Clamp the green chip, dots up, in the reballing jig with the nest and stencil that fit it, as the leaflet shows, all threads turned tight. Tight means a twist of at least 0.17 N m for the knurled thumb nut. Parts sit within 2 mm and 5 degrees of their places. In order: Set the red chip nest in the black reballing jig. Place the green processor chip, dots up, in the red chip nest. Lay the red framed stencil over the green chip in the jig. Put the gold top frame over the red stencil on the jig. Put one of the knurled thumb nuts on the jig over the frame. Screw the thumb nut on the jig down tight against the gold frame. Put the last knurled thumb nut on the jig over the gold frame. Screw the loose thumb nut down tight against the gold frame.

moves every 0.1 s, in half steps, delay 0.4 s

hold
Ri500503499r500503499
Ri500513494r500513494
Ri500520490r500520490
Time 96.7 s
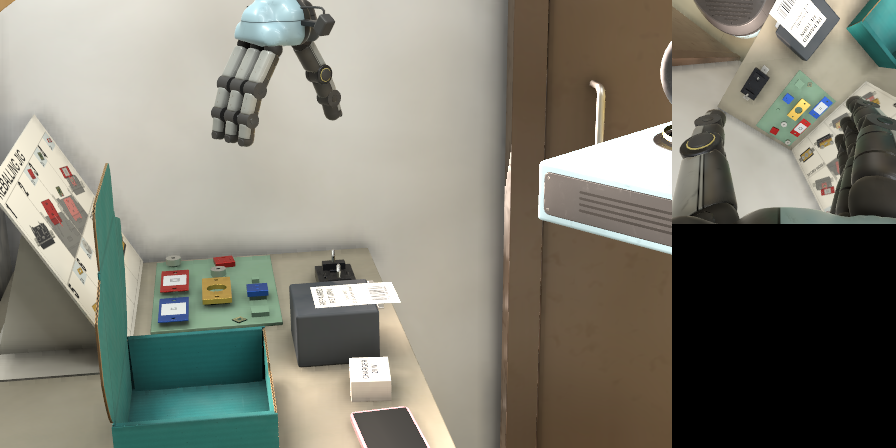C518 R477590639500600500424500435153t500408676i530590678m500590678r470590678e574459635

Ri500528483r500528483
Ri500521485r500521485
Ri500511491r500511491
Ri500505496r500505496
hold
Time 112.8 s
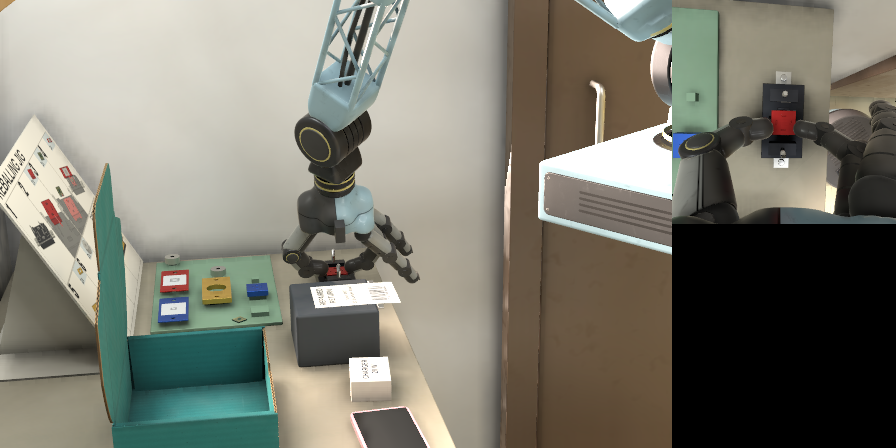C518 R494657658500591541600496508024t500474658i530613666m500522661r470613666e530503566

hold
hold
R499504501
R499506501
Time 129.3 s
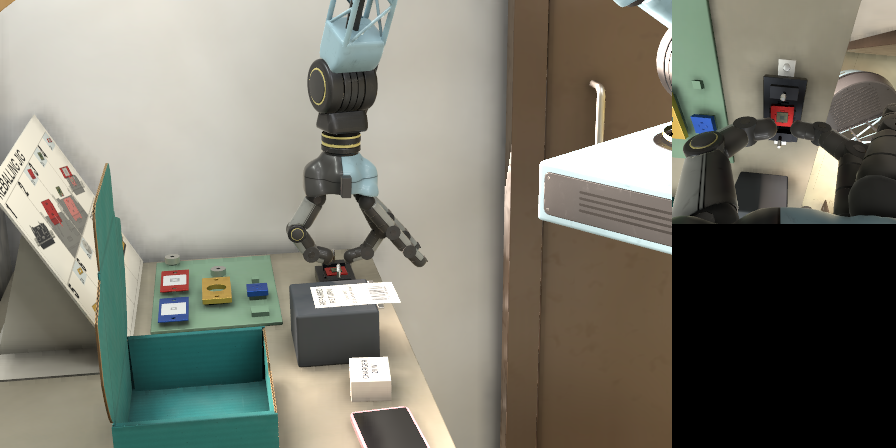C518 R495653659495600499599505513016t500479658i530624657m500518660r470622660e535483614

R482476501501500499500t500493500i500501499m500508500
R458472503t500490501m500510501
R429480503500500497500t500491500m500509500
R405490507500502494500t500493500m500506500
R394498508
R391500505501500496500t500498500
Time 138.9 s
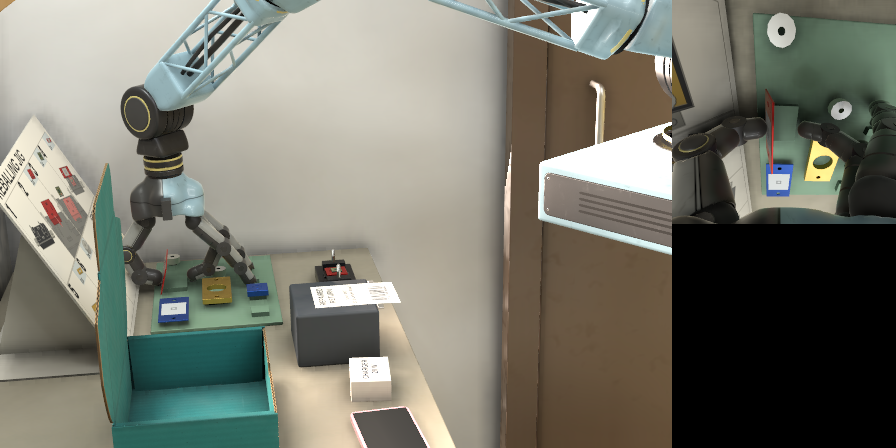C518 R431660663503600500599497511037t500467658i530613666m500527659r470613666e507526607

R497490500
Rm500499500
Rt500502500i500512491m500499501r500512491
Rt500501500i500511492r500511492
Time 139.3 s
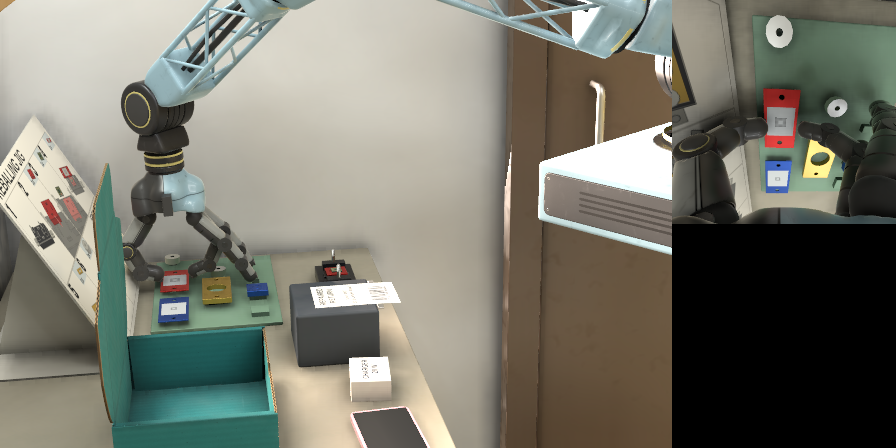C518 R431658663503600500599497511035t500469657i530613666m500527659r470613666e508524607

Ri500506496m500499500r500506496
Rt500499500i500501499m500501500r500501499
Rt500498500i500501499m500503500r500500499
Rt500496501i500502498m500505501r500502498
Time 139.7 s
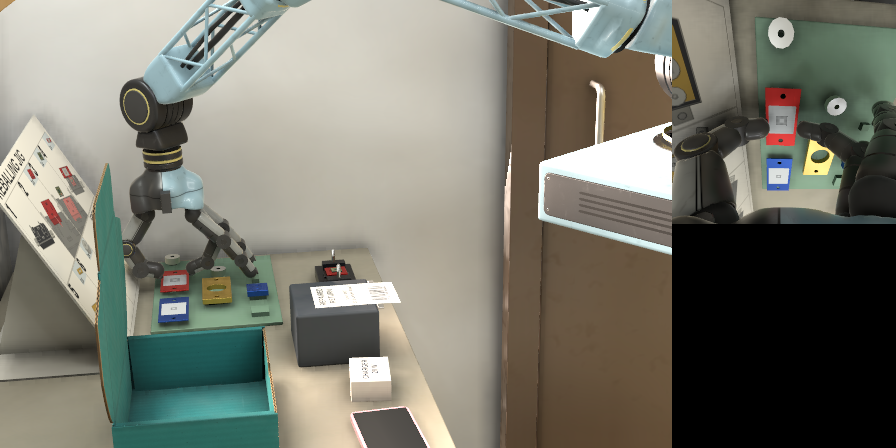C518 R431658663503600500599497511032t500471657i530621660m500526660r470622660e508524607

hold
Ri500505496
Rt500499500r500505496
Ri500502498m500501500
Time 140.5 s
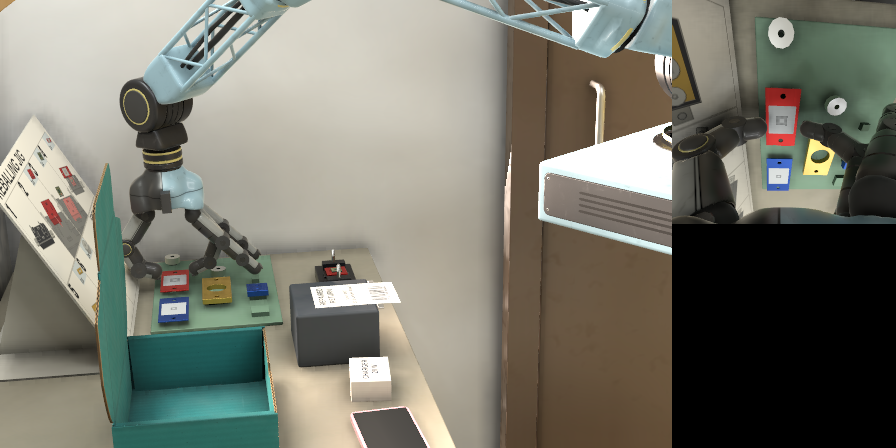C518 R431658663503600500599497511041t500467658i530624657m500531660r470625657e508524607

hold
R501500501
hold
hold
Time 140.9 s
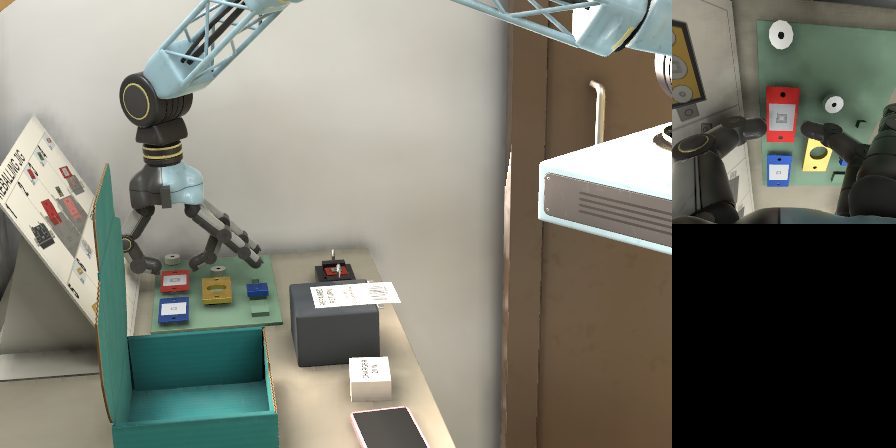C518 R431655663503600500599497511041t500467658i530624657m500531660r470624657e508522606

hold
R500510500
R500518500
R501520501
R501516501
R501514499
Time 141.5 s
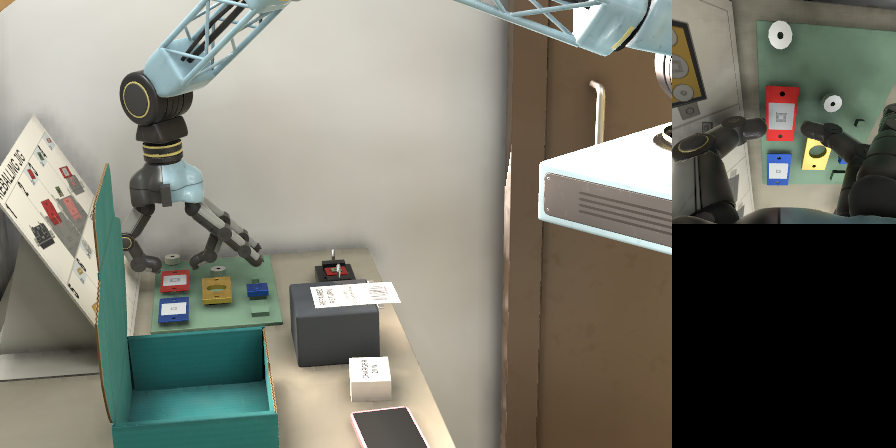C518 R431656663503600500599497511041t500467658i530624657m500531660r470624657e508523606

R501510499
R501508499
R503506500
R506506500
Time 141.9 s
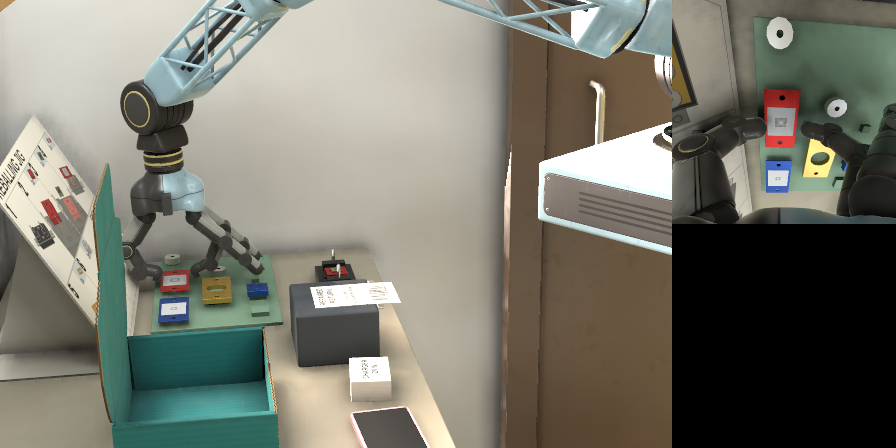C518 R431659663503600500599497511041t500467658i530624657m500531660r470624657e507525607

R507502501t500500501
R506500500
Rt500502500
Rt500503500
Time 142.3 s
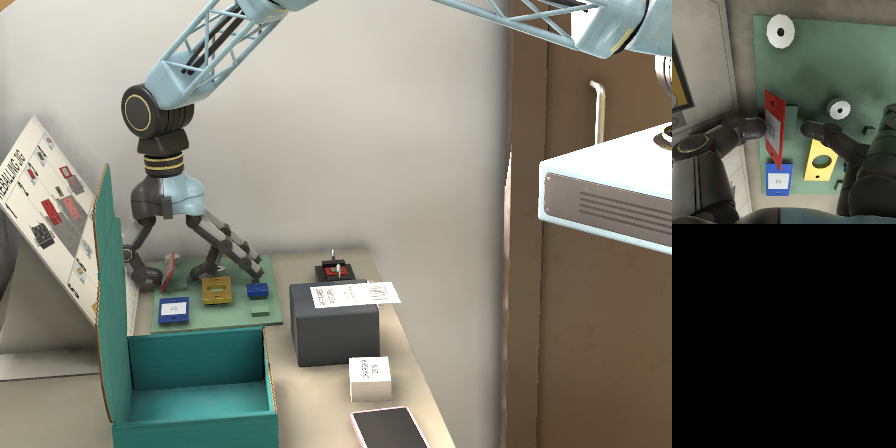C518 R431660663503600500599497511042t500466658i530624657m500531660r470624657e507525607

hold
Rt500504499
R504500501
R506498500t500505499
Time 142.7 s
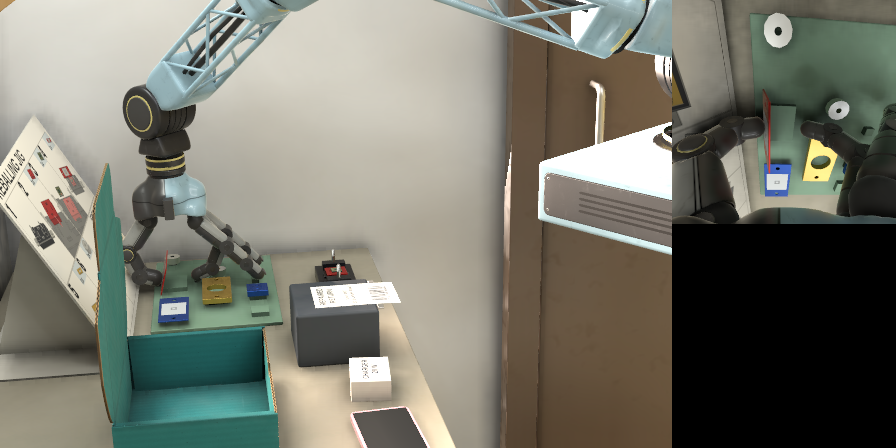C518 R432660663503600500599497511043t500464659i530624657m500531660r470624657e507525607

hold
R506498500
R504496501t500504498
R504496501t500504498
R504494501t500504498
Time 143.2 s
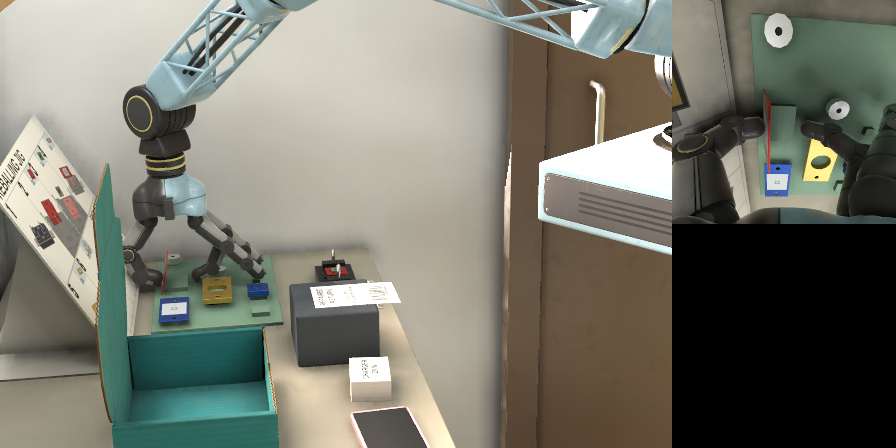C518 R432660663503600500599497511042t500465659i530624657m500531660r470624657e507525607

R504494501
R503492500
R500492500t500502499
Rt500498501
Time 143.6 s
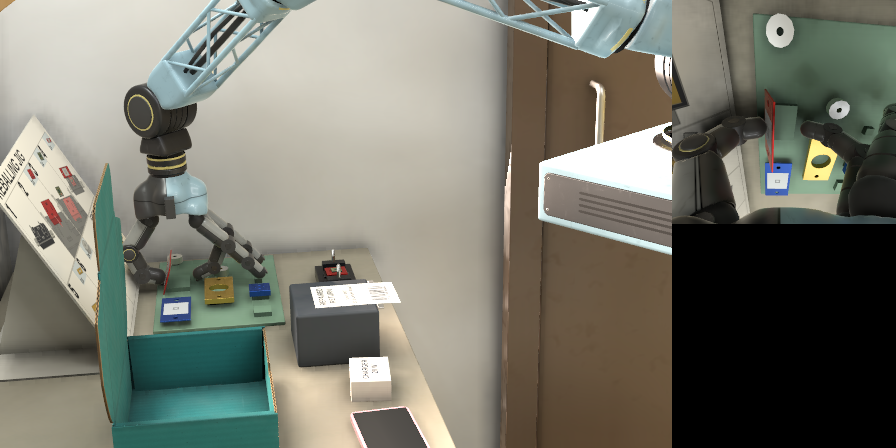C518 R432660663503600500599497511041t500467658i530624657m500531660r470624657e508524607

hold
R500498500
hold
Rt500499500
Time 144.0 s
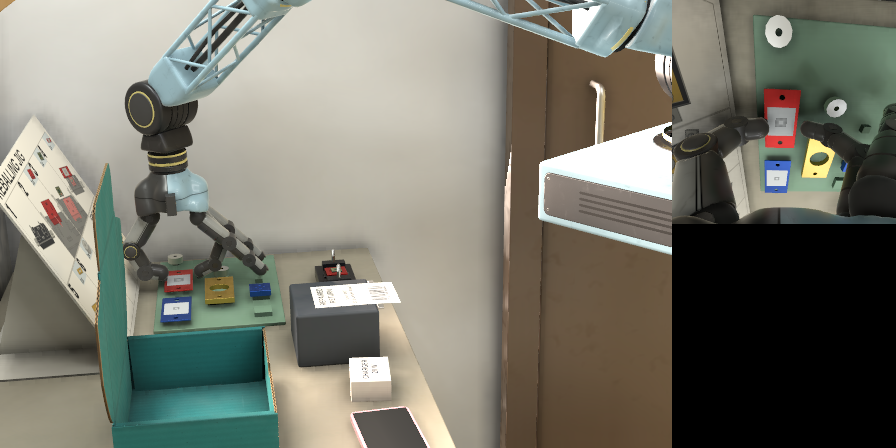C518 R433658663503600500599497511038t500470657i530624657m500531660r470624657e508523607

hold
Rt500497500m500502500
R499502501
R499504501t500498500
R499506501
R497506500
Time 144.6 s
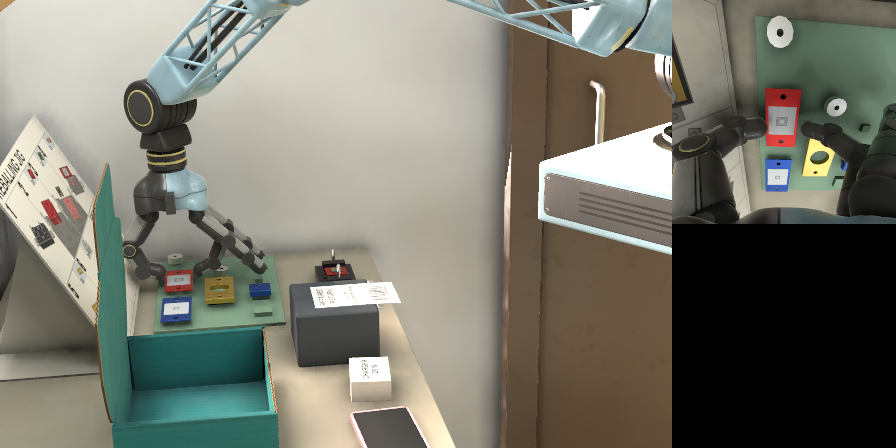C518 R432658663503600500599497511042t500466658i530624657m500532660r470624657e508523607

R500508500
R500506500
hold
R500500500
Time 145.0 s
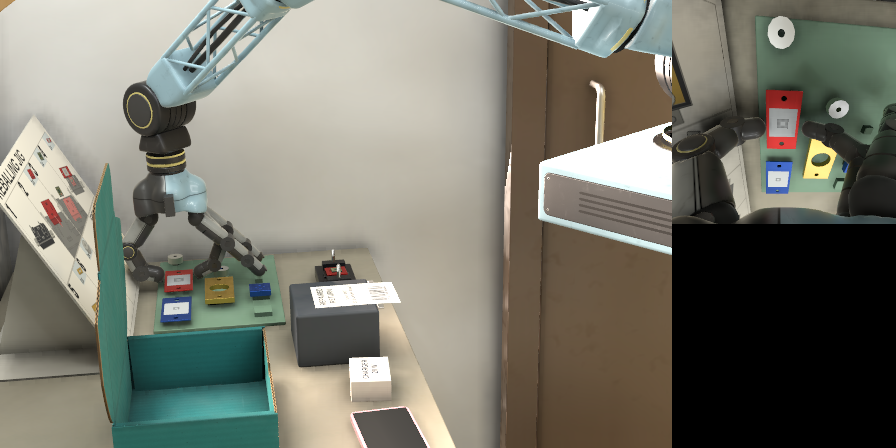C518 R432659663503600500599497511044t500465658i530624657m500533660r470624657e508524607

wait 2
Rt500505500m500496499
Rt500507500m500495499
R500500500m500495500
Rt500504500m500495500
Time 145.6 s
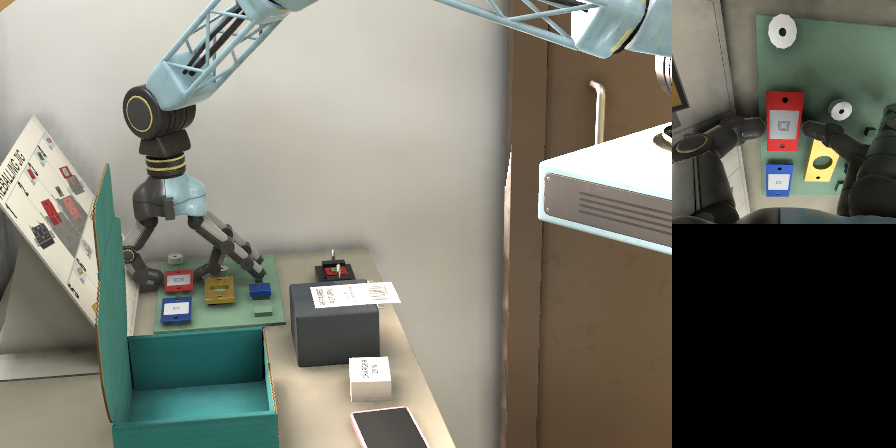C518 R432660663503600500599497511044t500465658i530624657m500533660r470624657e507525607

Rt500499499i500499501m500498499r500499501
Ri500495504r500495504
Ri500494505m500498499r500494505
Rt500501500i500494505r500494505
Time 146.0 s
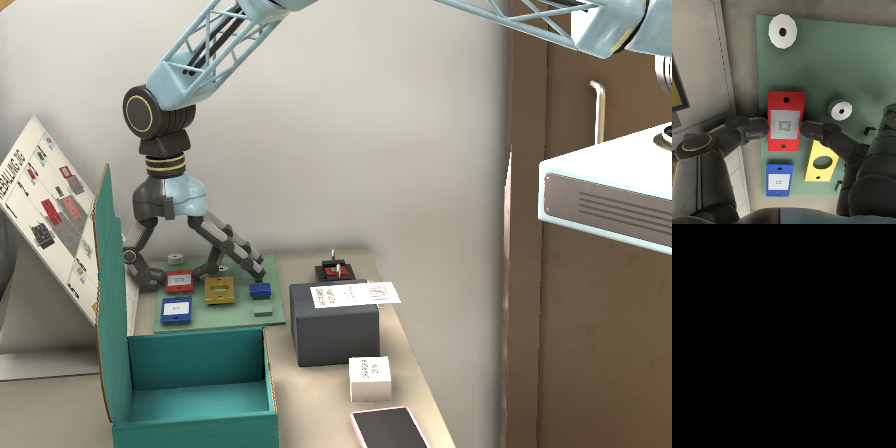C518 R432660663503600500599497511036t500470658i530624657m500529660r470624657e507525607

R500500500i500494505r500494505
Ri500495504m500498500r500495504
hold
hold
R500500500r500499501
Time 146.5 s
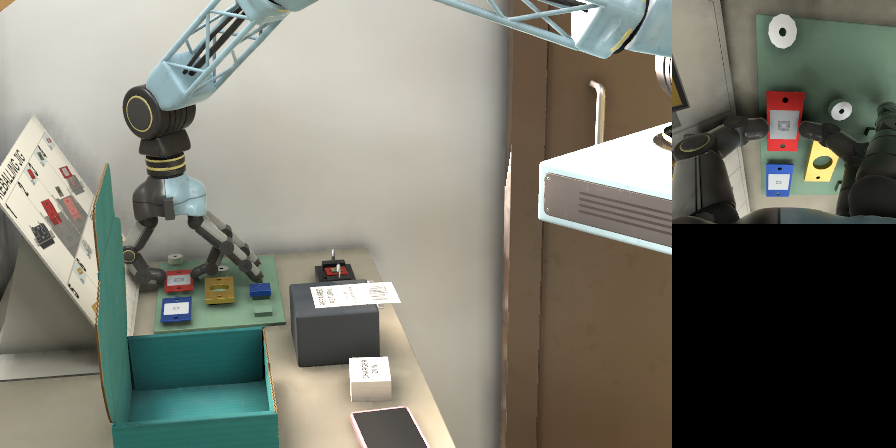C518 R432660663503600500599497511036t500470657i530617663m500528659r470617663e507525607

R500498500
R500494500
R500490500r500501499
R501486501t500502500r500502498
R501486501
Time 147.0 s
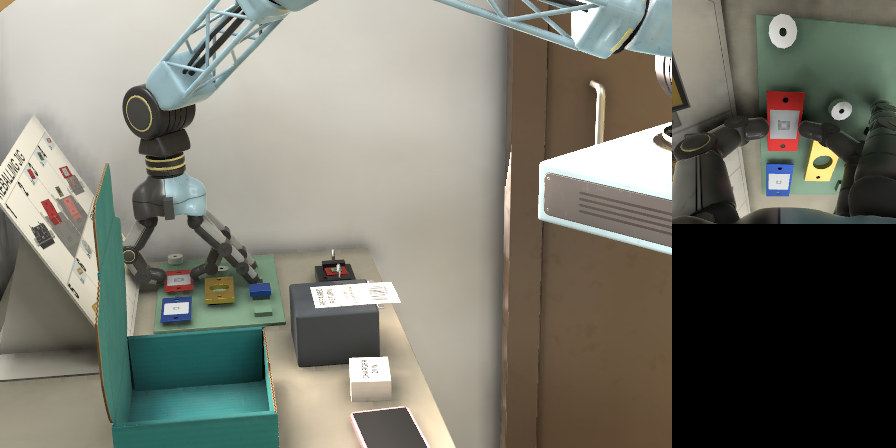C518 R432660663503600500599497511035t500470657i530614665m500528660r470614666e507525607

R500490500r500499501
Rm500498499r500498502
hold
Rr500501499
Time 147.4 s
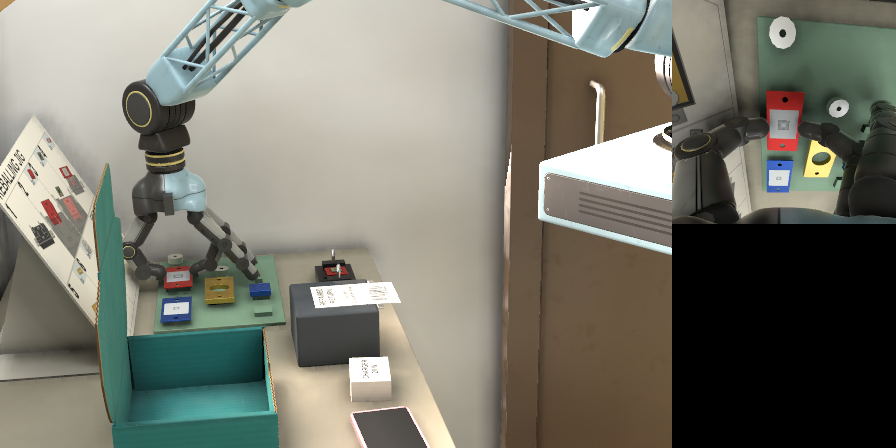C518 R432658663503600500599497511034t500470658i530614665m500527660r470615665e508523607

R501496501r500504497
R504480501e504492490
R511460500m500498500r500501499e511474486
R537448497i500499500r500500499e525448486
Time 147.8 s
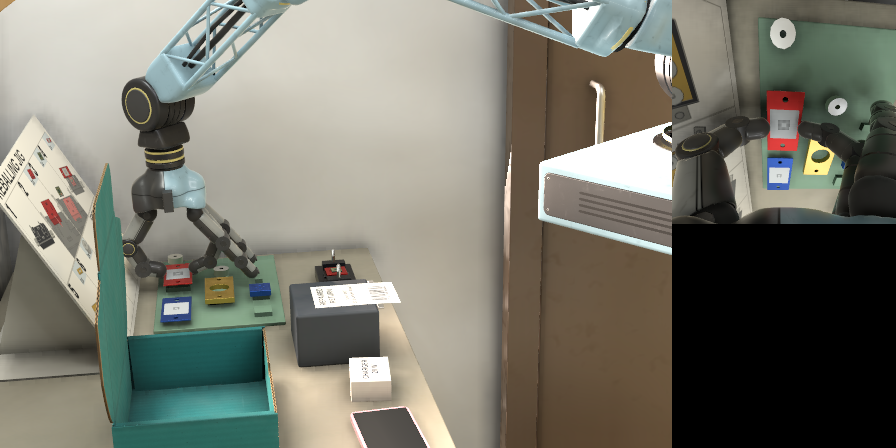C518 R432657663503600500599497511033t500471658i530614665m500527659r470614666e508523607

R566450498
R589468495i500499500r500497502
R602488494
R607498494
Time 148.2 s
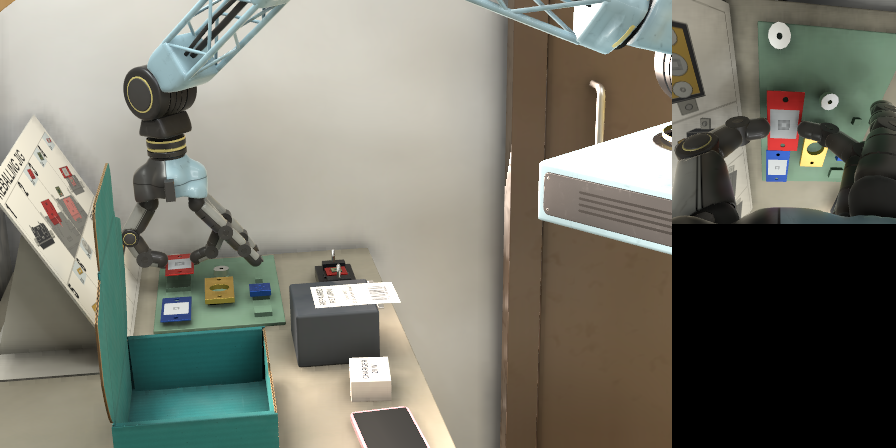C518 R437649663503600500599497511033t500471658i530613666m500527660r470616664e511517604

R609498495500502500500
R609498495
R609500495
R605500494
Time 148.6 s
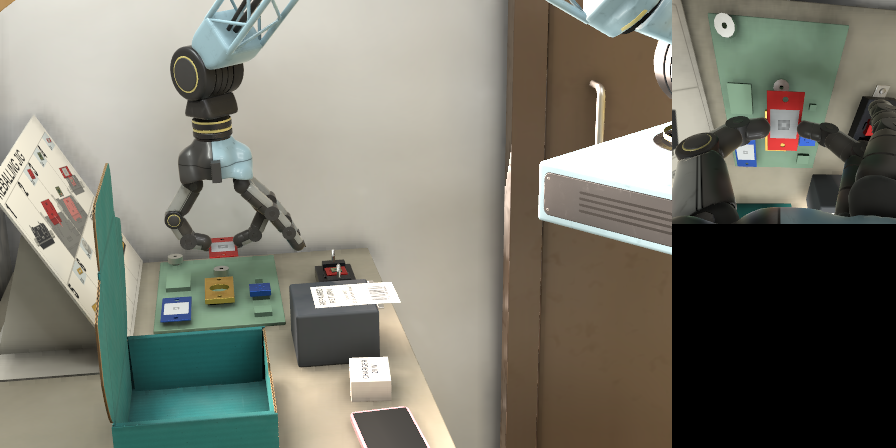C518 R459646662502600500599498511033t500471658i530612666m500526660r470614666e520502602

R600500495
R583504495499500499500t500502500m500498500
R562510497
R538514498
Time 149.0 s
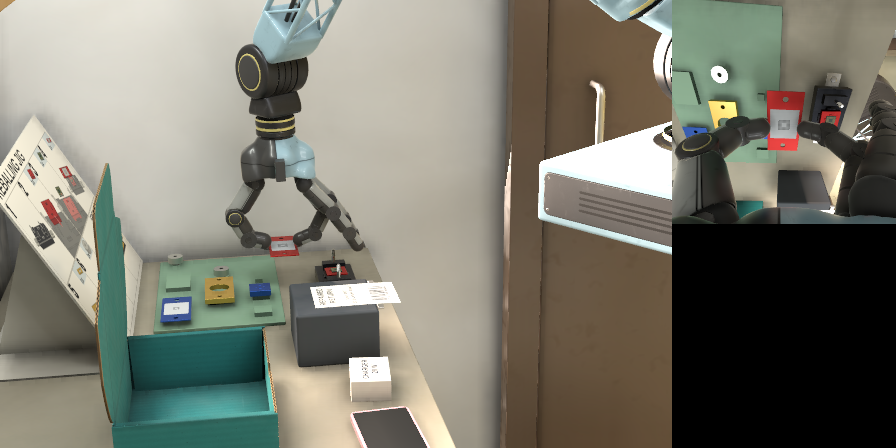C518 R479646660501600500599499510032t500471658i530612666m500526660r470613666e530490603

R520514500
Rt500502499
Rm500497499
hold
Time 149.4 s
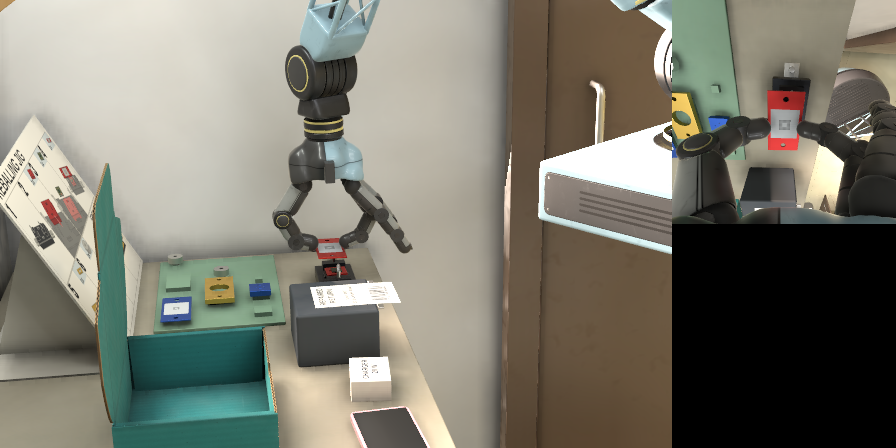C518 R493648660501600500599499510031t500472658i530613666m500526660r470613666e534485606

hold
R500504500
R499506499
R499508499
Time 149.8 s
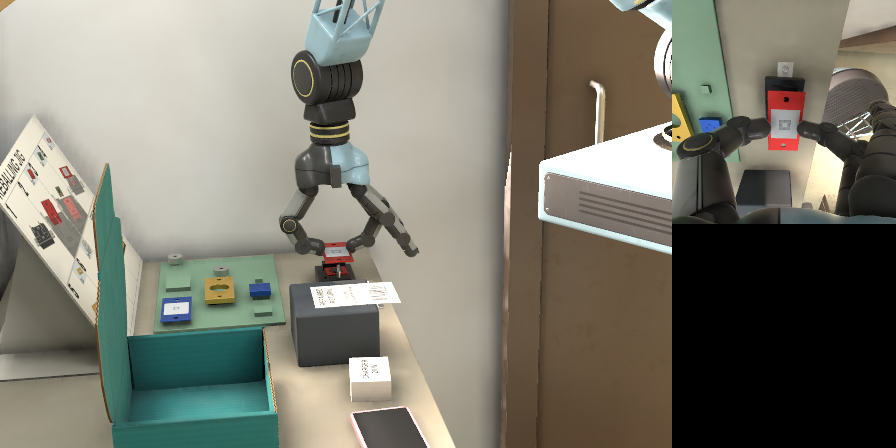C518 R494649660502600500599498510031t500472658i530613666m500526660r470613666e534485607

R500508500
R501510501
R501512501
R500514500
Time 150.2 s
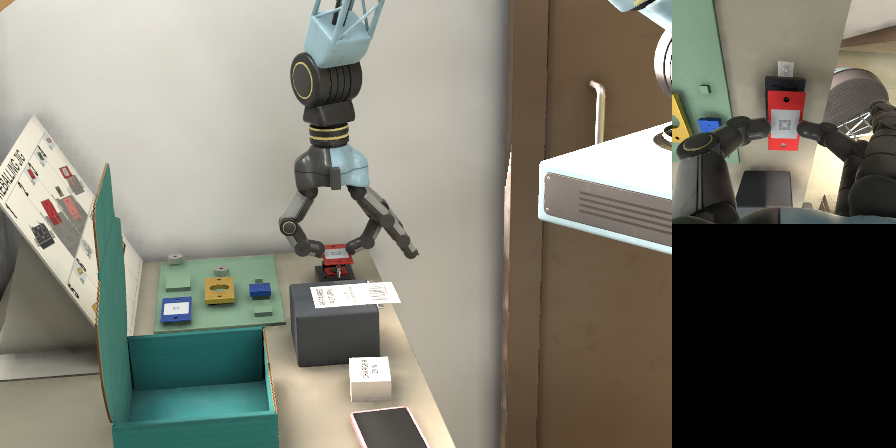C518 R493650659502600500599498510031t500472658i530613666m500526660r470613666e533486607

R500516500
R500516500
R500514500
R500508500
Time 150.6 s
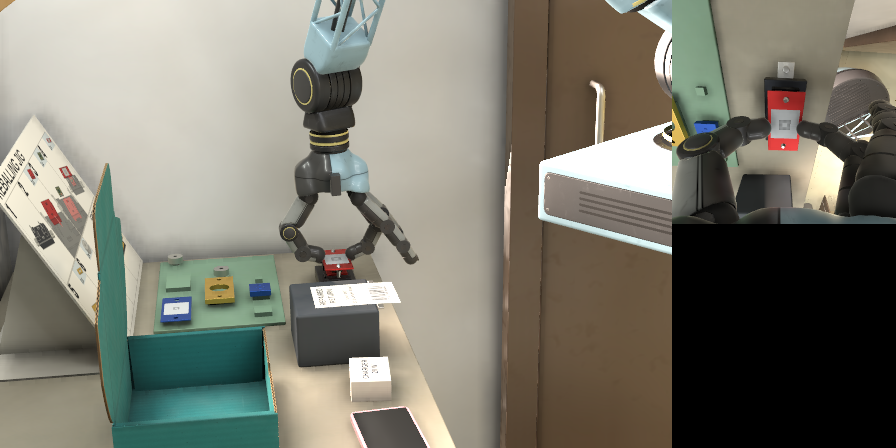C518 R494653659502600500599498510031t500472658i530613666m500526660r470613666e531487608

hold
R501500501
hold
hold
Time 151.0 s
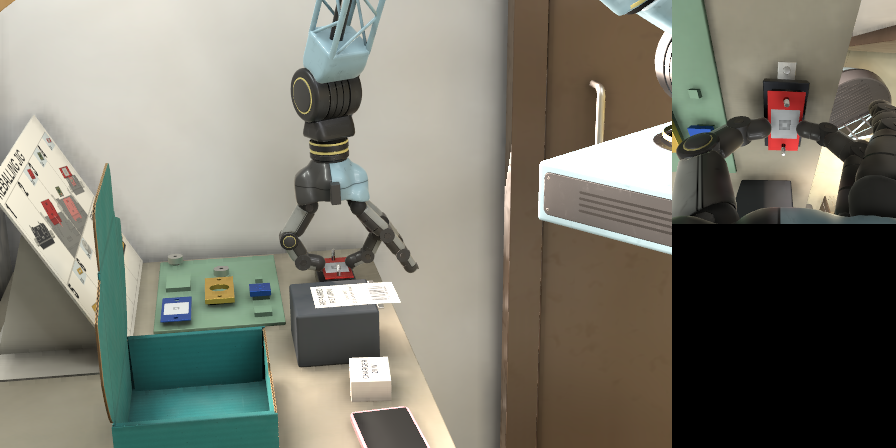C518 R493656659502600500599498510030t500472658i530613666m500525660r470613666e530489609

hold
Rt500501500i500501499m500499499r500501499
Rt500497500i500506496m500503500r500505496
R500500500t500494500i500509494m500507500r500510492
Rt500492500i500509494m500508500r500510492
Ri500506495m500507500
Ri500503497m500503500
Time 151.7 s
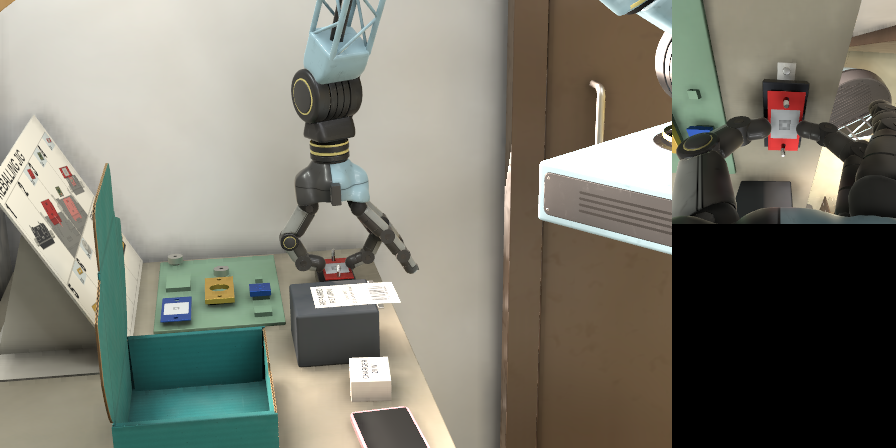C518 R494656659502600500599498510030t500472658i530613666m500526660r470614666e530489609

hold
Ri500504496
R500496500
R500488500
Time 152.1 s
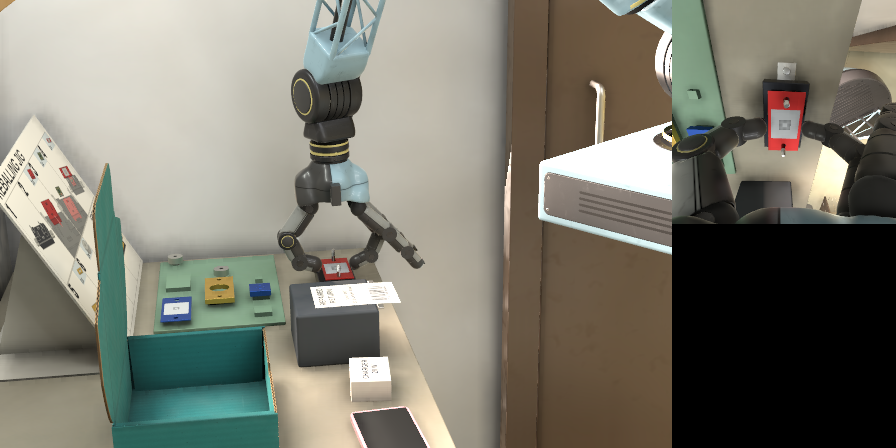C518 R494656659502600500599498510045t500465658i530622659m500534660r470624657e530489609

R500482500
R500484500
R500490500
hold
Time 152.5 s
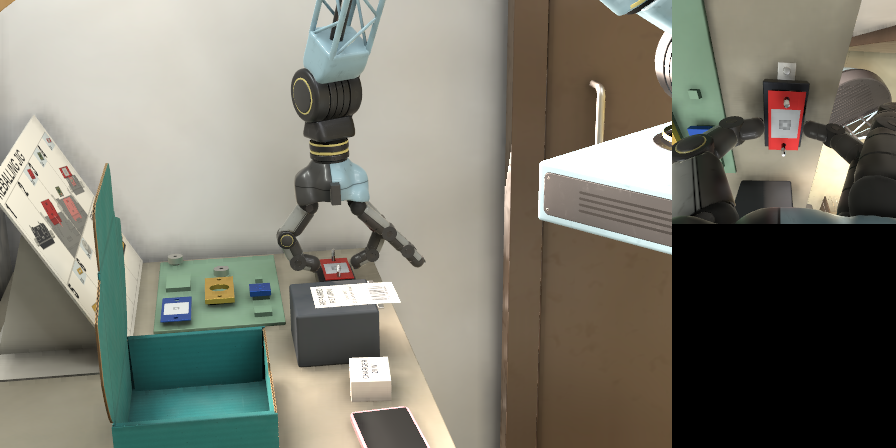C518 R493654659502600500599498510047t500464658i530622660m500534660r470624657e530489609

hold
hold
R492486497t500499501i500503497m500499500
R477474494t500501500i500502498m500496499r500498502
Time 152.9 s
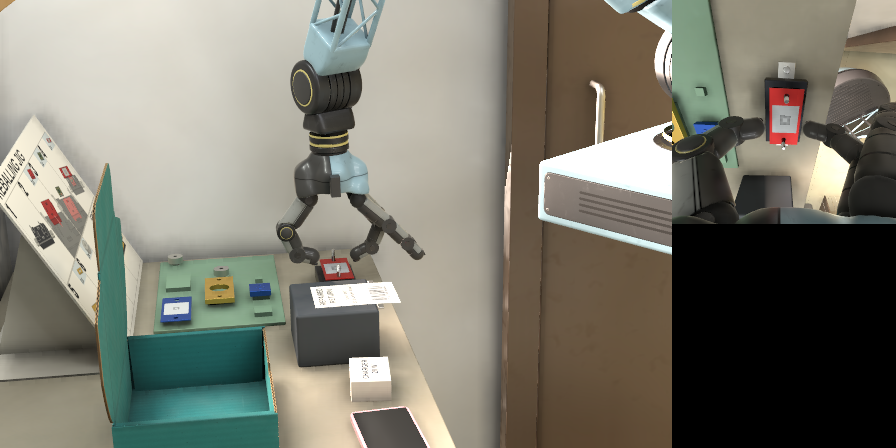C518 R493653659502600500599498510047t500464658i530622660m500534660r470624657e532487608

R452474489501500499500t500501500i500503497m500499500r500501500
R429484483m500498500r500500501
R412494481500500497500i500505496m500501501r500501499
R407498481m500501500
R404502478501500499500r500501499e465550468
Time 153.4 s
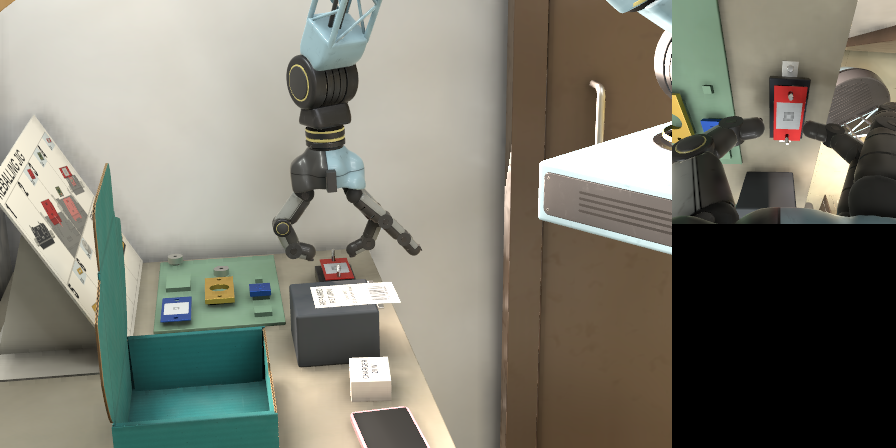C518 R488649658502600500599498510045t500464658i530621661m500532660r470624657e532487604

R407502478501500499500i500501499e465550470
R409506478e467550482
R419510482500500500500e469548492
R441520486e472544497
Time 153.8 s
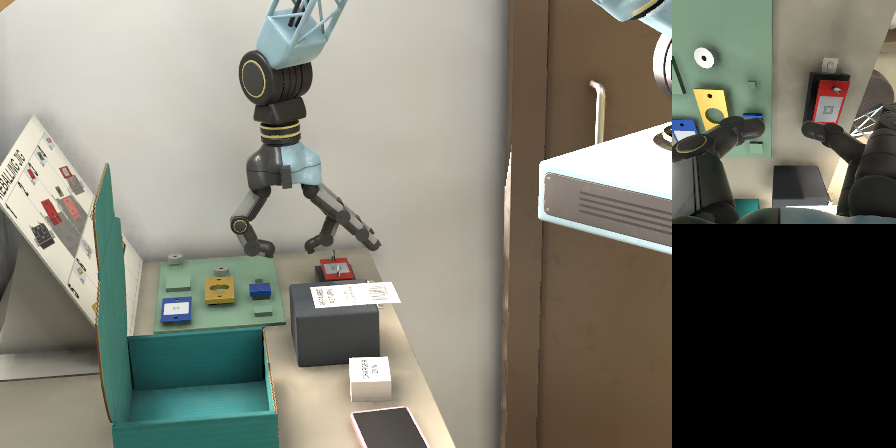C518 R469648654504600500599496510045t500465658i530625657m500533660r470625657e525496597

R462526490e477534500
R482526496
R494520500
hold
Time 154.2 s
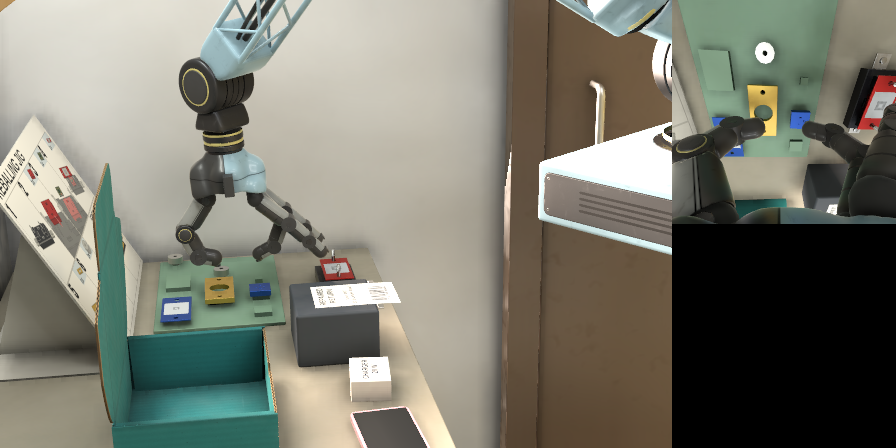C518 R453649650506600501599494510045t500465658i530625657m500533660r470625657e518507594

R500502500
hold
hold
R500508500
